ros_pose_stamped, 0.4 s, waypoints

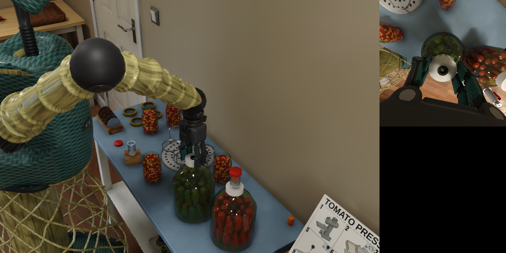R 588 -3 1016, 0 0 -100, 83 -55 0, 56. Camera 837 -1118 1911, -19 81 -56, 98 22 -2
pose: {position: {x: 0.5876, y: -0.0032, z: 1.0156}, orientation: {x: 0.882, y: 0.472, z: -0.001, w: 0.001}}
gripper: {position: 0.0556}

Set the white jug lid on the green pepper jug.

pose: {position: {x: 0.5877, y: -0.0032, z: 1.0044}, orientation: {x: 0.882, y: 0.472, z: -0.001, w: 0.001}}
gripper: {position: 0.0458}
